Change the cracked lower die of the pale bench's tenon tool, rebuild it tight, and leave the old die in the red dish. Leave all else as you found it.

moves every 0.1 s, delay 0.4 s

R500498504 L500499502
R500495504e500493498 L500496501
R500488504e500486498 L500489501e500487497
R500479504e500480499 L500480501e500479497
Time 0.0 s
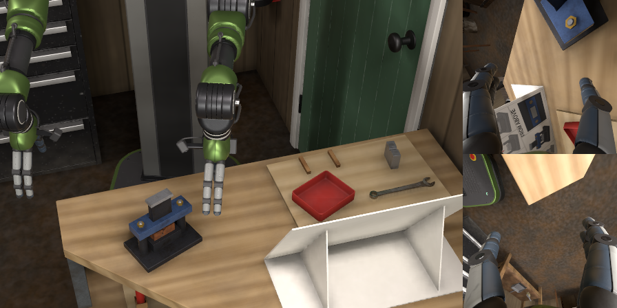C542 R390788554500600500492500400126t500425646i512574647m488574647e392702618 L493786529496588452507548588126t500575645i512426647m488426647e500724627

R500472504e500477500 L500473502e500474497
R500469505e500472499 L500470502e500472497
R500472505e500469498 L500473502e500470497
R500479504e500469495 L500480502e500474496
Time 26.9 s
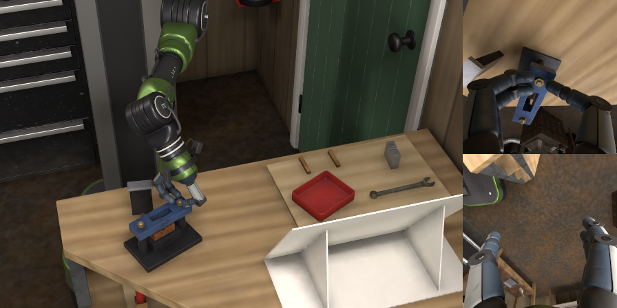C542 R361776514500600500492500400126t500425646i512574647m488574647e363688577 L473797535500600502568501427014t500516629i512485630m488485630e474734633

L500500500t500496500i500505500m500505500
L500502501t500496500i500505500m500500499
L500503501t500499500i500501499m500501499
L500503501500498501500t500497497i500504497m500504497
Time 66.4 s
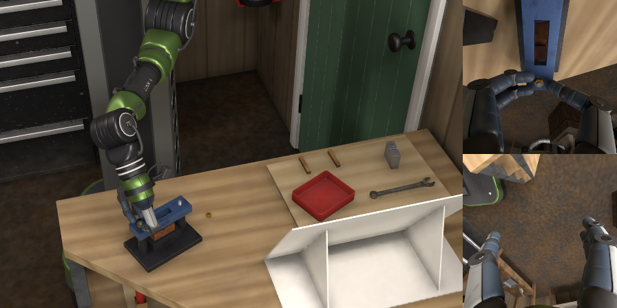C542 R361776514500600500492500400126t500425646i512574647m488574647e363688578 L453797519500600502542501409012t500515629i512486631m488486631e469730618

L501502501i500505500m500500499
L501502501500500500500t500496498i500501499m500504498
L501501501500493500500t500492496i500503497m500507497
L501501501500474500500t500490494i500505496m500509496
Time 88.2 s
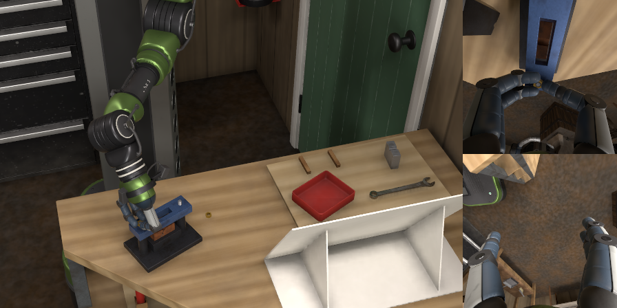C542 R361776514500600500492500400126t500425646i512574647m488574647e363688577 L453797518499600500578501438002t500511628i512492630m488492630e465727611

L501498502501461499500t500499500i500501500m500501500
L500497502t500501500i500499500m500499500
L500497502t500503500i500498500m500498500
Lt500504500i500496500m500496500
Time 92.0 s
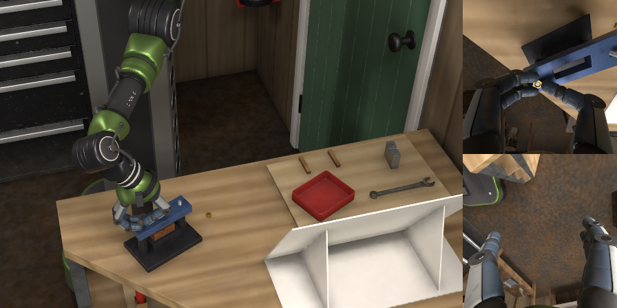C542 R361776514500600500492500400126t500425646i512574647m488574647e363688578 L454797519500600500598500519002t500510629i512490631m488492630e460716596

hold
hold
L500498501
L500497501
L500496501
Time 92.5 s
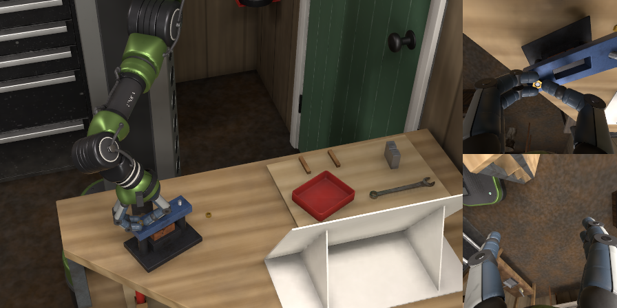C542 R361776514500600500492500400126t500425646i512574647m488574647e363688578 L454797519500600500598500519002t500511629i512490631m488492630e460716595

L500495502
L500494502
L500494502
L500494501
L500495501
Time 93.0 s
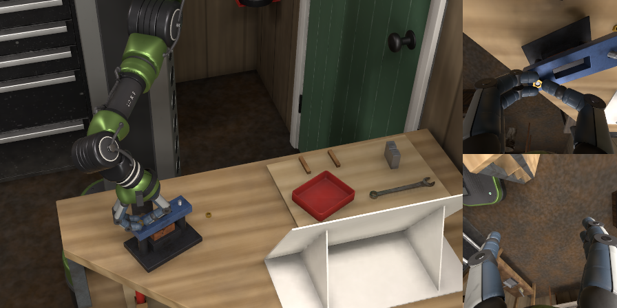C542 R361776514500600500492500400126t500425646i512574647m488574647e363688578 L454797519500600500598500520003t500511629i512490631m488492630e460716596

hold
hold
hold
L497493505500502500500
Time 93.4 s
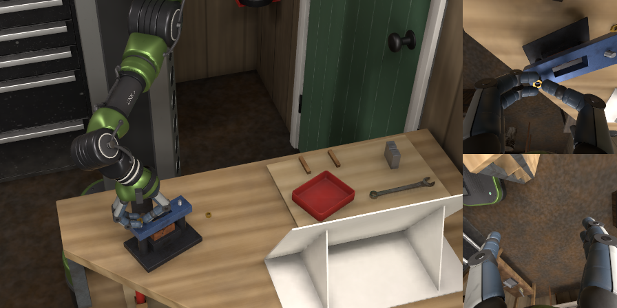C542 R361776514500600500492500400126t500425646i512574647m488574647e363688578 L454795519500600500598500520003t500511629i512490631m488492630e461717596

L491489510500505500500
L479495519500510500500
L467506528500516500500
L458517534500520500500
L455525537500522500500
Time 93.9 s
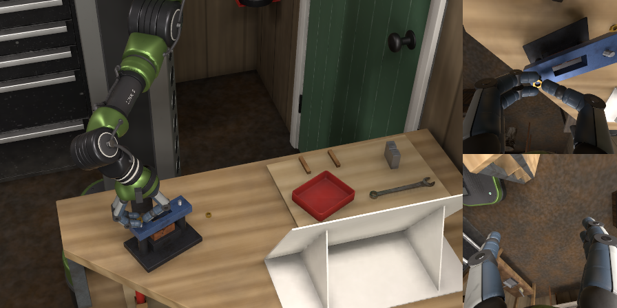C542 R361776514500600500492500400126t500425646i512574647m488574647e363688578 L453794519500600500598500518003t500511629i512490631m488492630e460718598

L456532537500521500500
L458537535500520500500t500498498m500501500
L465542529500517501500
L474544523500513501500
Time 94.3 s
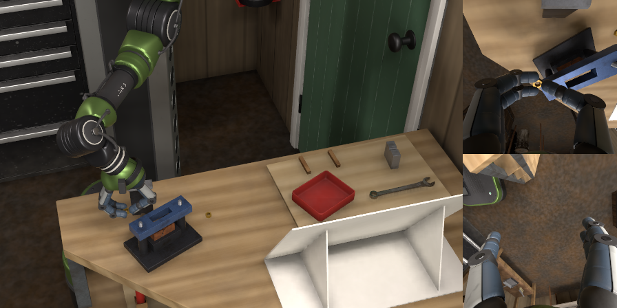C542 R361776514500600500492500400126t500425646i512574647m488574647e363688578 L442796528500600500600500500003t500511629i512490631m488492630e457723608

L484539515500508501500
L492530508
L497521504
L500515502
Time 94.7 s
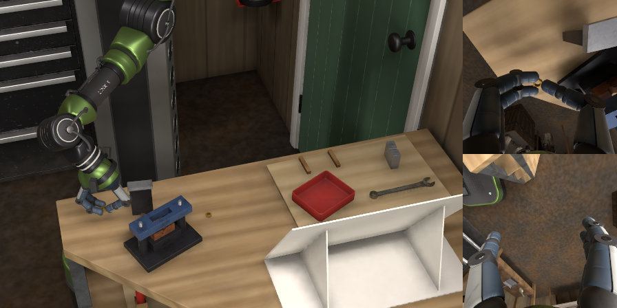C542 R361776514500600500492500400126t500425646i512574647m488574647e363688578 L428809539500600500597500478002t500510628i512490631m488491631e453724613

hold
L501503501t500499500
Li500501500m500501500
Lt500501500i500499500m500499500
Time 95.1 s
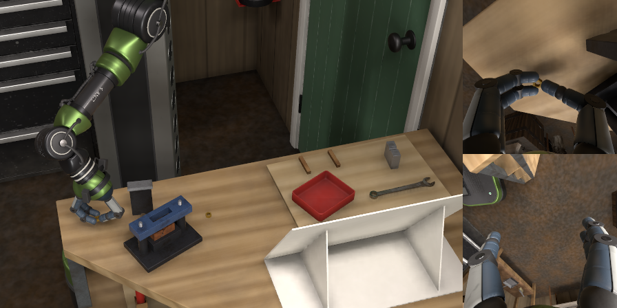C542 R361776514500600500492500400126t500425646i512574647m488574647e363688578 L425820541500600500596500473002t500510628i512490631m488491631e450722609

Lt500502500i500498500m500497500
Lt500504500i500496500m500496500
Lt500504500i500495500m500495500
Lt500505500i500495499m500494500
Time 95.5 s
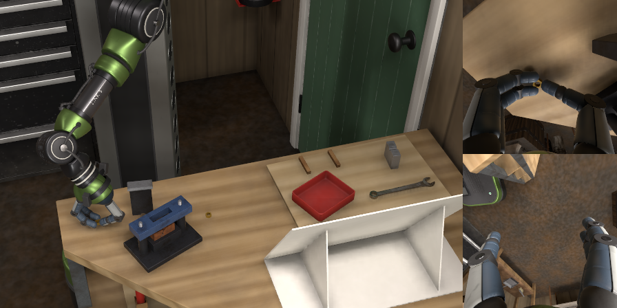C542 R361776514500600500492500400126t500425646i512574647m488574647e363688578 L425821541500600500596500473003t500511629i512490631m488491631e449721609

hold
Lt500502501
Lt500501501i500499500
hold
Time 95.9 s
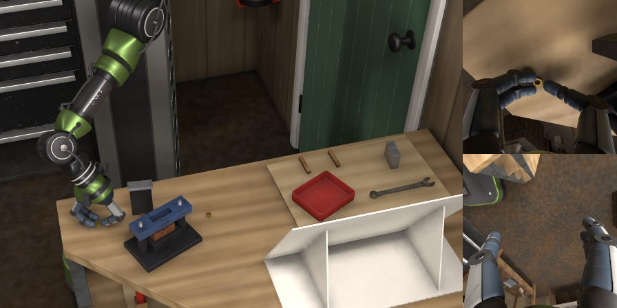C542 R361776514500600500492500400126t500425646i512574647m488574647e363688578 L425821541500600500596500473011t500515629i512485631m488487631e449721609

L502499501
hold
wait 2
L501493501
L501486501
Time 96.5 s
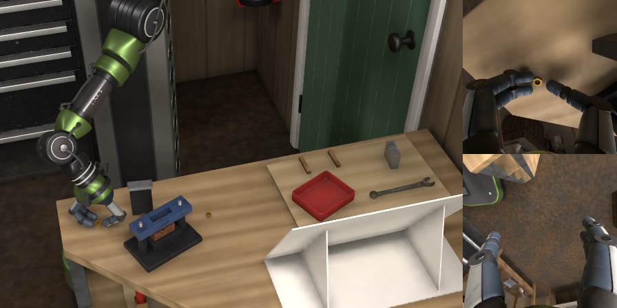C542 R361776514500600500492500400126t500425646i512574647m488574647e363688578 L425821541500600500596500473017t500518629i512483630m488483631e449721609

L503472500500502500500
L507460499500503500500t500504500i500496500m500496500
L516450496500507501500t500513500i500488500m500488500
L526447492501512501500t500516502i500484502m500484502
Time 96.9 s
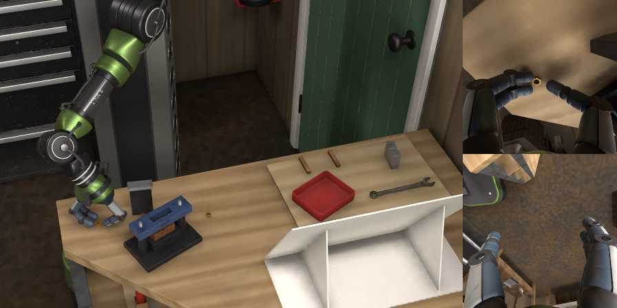C542 R361776514500600500492500400126t500425646i512574647m488574647e363688578 L425820541500600500596500473017t500518630i512483630m488483631e450722610

L539452488501518502500i500488502
L549460483501522502500
L556470480501525502500
L559477479501527502500
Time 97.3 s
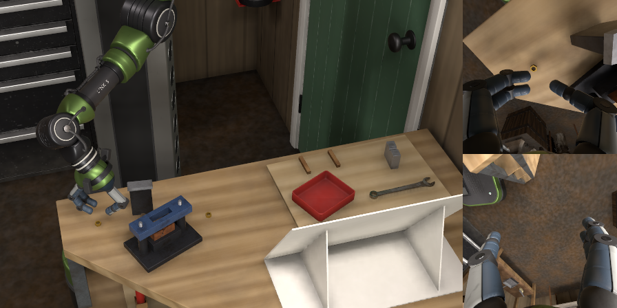C542 R361776514500600500492500400126t500425646i512574647m488574647e363688578 L429805540499600500594501466038t500529630i512473631m488473631e457728618

L558484480501527502500
L553488481501524501500
L541495486500519501500
L528500491500513501500
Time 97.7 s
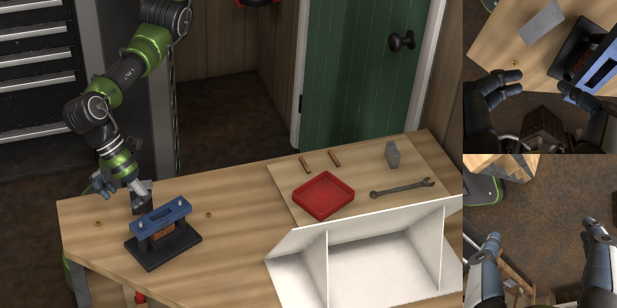C542 R361776514500600500492500400126t500425646i512574647m488574647e363688577 L446793533496600503581505442050t500534632i512467632m488467633e466731623

L515502496
hold
hold
hold
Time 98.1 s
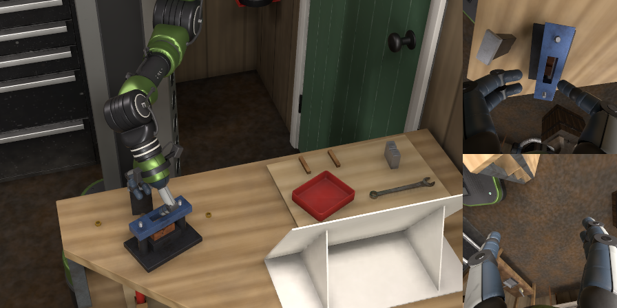C542 R361776514500600500492500400126t500425646i512574647m488574647e363688577 L461791528495600505564507424050t500534632i512467632m488467633e471732623

hold
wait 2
L499500500
hold
hold
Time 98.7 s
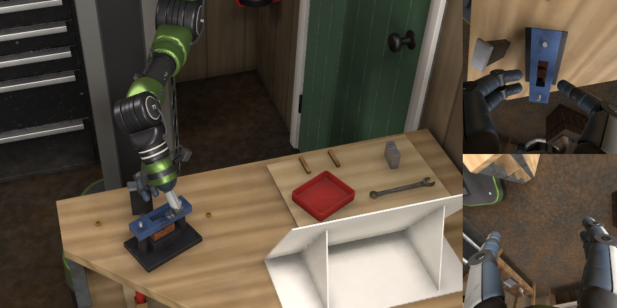C542 R361776514500600500492500400126t500425646i512574647m488574647e363688578 L463792527495600505563507422050t500534632i512467632m488467633e472732623

L500499501
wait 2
L500505502
L500511502
L500517502
L501520501t500496498i500504498m500504498
L501518501t500495498m500505498
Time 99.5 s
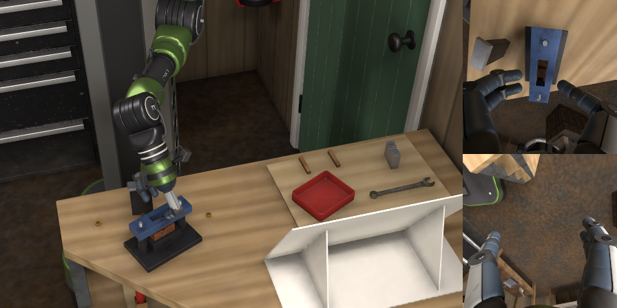C542 R361776514500600500492500400126t500425646i512574647m488574647e363688578 L463792527495600505563507422050t500534632i512467632m488467633e471732623

L501515501i500504498
L500509501t500496499i500505499m500505499
Lt500495500i500505500m500505500
Lt500499500i500505500m500505500
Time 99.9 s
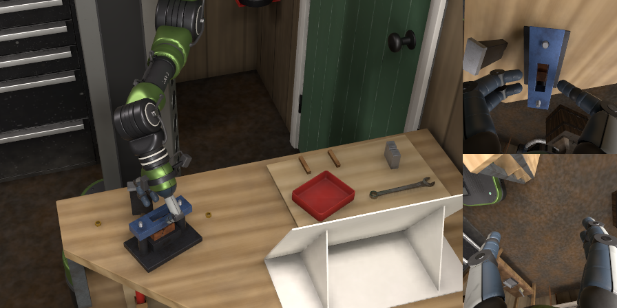C542 R361776514500600500492500400126t500425646i512574647m488574647e363688578 L463798527495600506563507422046t500533631i512469631m488468632e471731623

Lt500496498i500502499m500503499
Lt500488494i500507497m500508496
Lt500481490i500512495m500513494
Lt500480489i500514494m500514494
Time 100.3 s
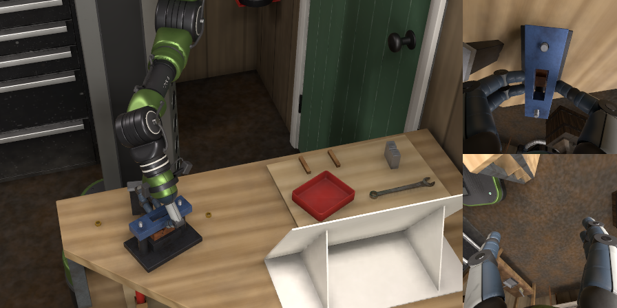C542 R361776514500600500492500400126t500425646i512574647m488574647e363688578 L463801527495600505563507422038t500529630i512473631m488473631e471731622

L500498501m500515494
L500492502
L500485502i500515495
L500478501
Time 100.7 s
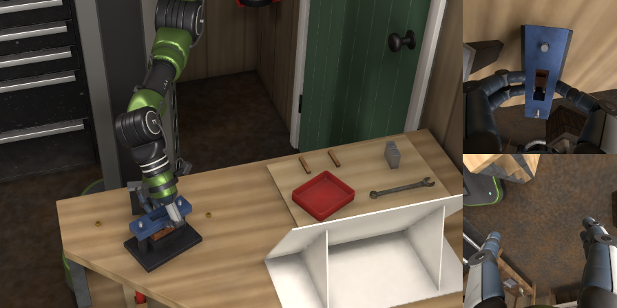C542 R361776514500600500492500400126t500425646i512574647m488574647e363688577 L463801527495600505563507422036t500527628i512474630m488474630e471731622

L500475500
L500474501
L500477501
L500483501
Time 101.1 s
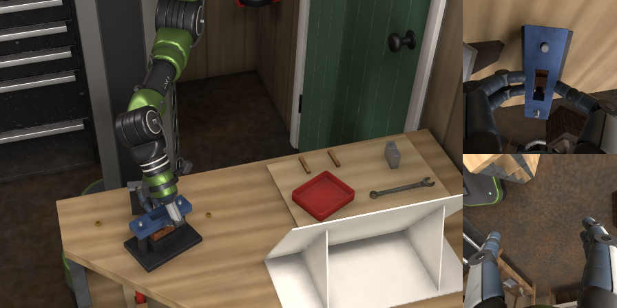C542 R361776514500600500492500400126t500425646i512574647m488574647e363688578 L463799527495600506563507422035t500527628i512474630m488474630e471732623

hold
hold
hold
hold
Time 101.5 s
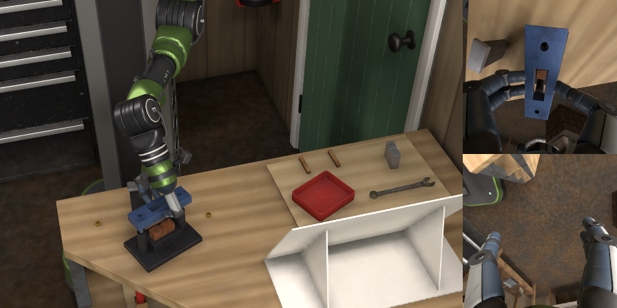C542 R361776514500600500492500400126t500425646i512574647m488574647e363688578 L463792527495600505563507422035t500527628i512474630m488474630e472732623

L505492501
L512488501
L526490501501500500500
L539497501
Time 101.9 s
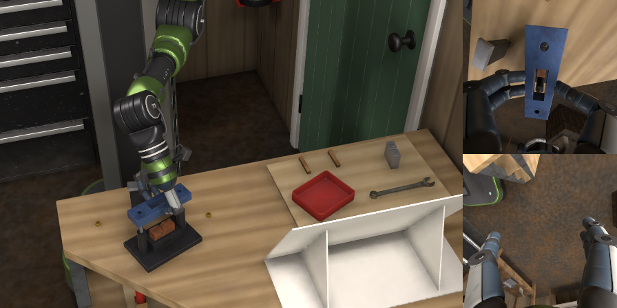C542 R361776514500600500492500400126t500425646i512574647m488574647e363688578 L463791527495600505563507422035t500527628i512474630m488474630e472732623

L550505501502500500500
L556512500t500482491i500515493
L557518500502500500500
L555524500
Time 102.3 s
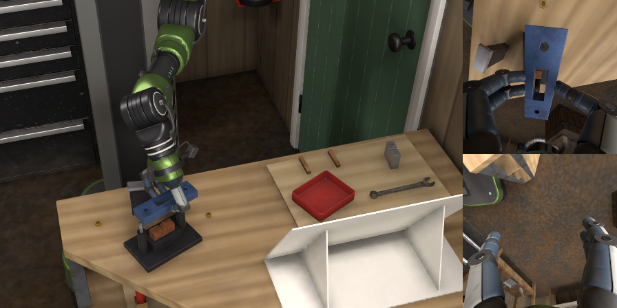C542 R361776514500600500492500400126t500425646i512574647m488574647e363688578 L470789527495600506563508422035t500527628i512474630m488474630e473732624

L548532501501500500500
L540539501
L529542501500500500500
L518541501500500500500
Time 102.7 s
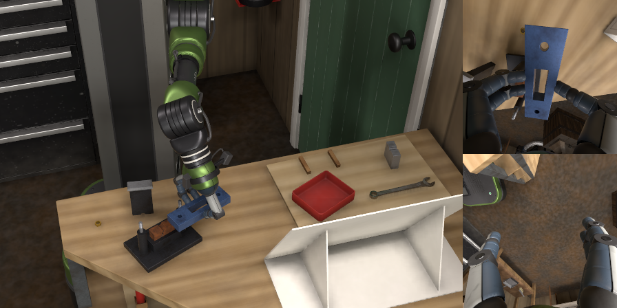C542 R361776514500600500492500400126t500425646i512574647m488574647e363688578 L489795527494599509563510423035t500527628i512474630m488474630e478732622

L509533501
L503523501
L500511501
hold
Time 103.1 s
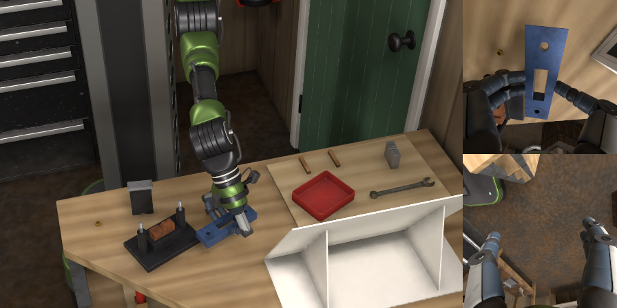C542 R361776514500600500492500400126t500425646i512574647m488574647e363688578 L501810527494599510563512423035t500527628i512474630m488474630e481730618

L499498502
hold
hold
hold
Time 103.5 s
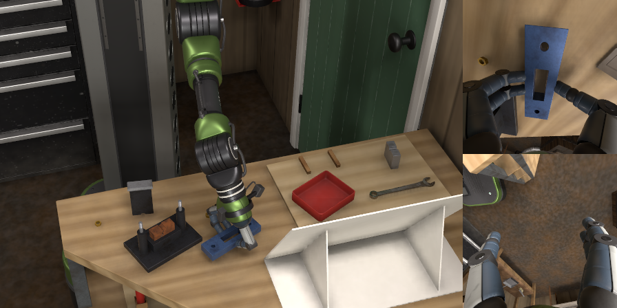C542 R361776514500600500492500400126t500425646i512574647m488574647e363688578 L502817527494599510563511423035t500527628i512474630m488474630e482729616

hold
hold
L499496500
hold
Lt500482492i500515492m500515493
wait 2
L500501501
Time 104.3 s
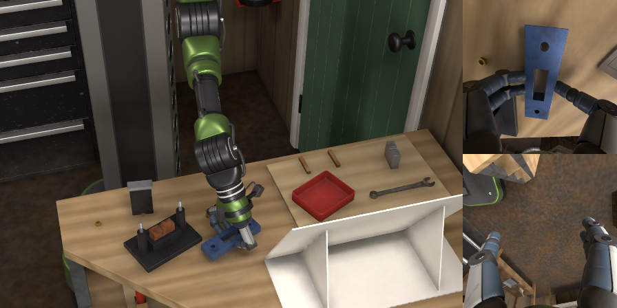C542 R361776514500600500492500400126t500425646i512574647m488574647e363688578 L501817527494599510563511423035t500527628i512474630m488474630e482729616

L500505501501500501500
L500507501
L500506501
hold
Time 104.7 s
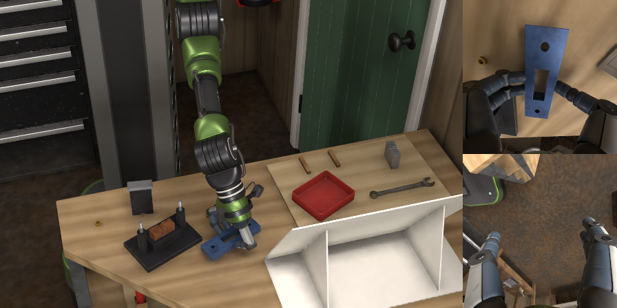C542 R361776514500600500492500400126t500425646i512574647m488574647e363688578 L501817527494599510563511423035t500527629i512474630m488474630e482729616

L499501501t500486494i500511495m500511495
L499501502t500495499i500504499m500504499
Lt500501500i500499500m500499500
Lt500502500i500499500m500498500
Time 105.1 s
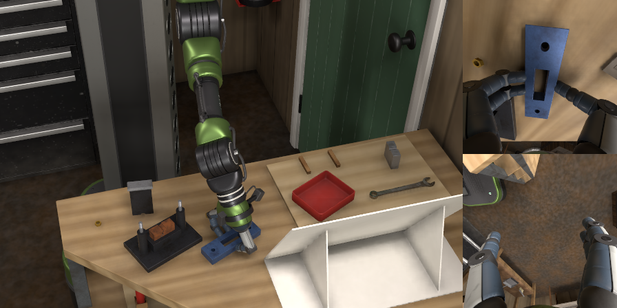C542 R361776514500600500492500400126t500425646i512574647m488574647e363688578 L502820526493599511562513423035t500527629i512474630m488474630e483728613

Lt500503500i500498499m500498499
Lt500504501i500497499m500497499
Lt500506503i500494502m500495502
Lt500504502i500496502
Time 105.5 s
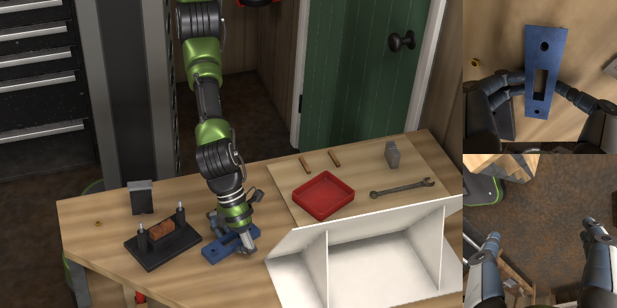C542 R361776514500600500492500400126t500425646i512574647m488574647e363688578 L501820526494599510562512423039t500528629i512472631m488472631e483728613

Lt500503502i500497502
L500498502t500503502i500499501
L500494502t500503502
L500487501
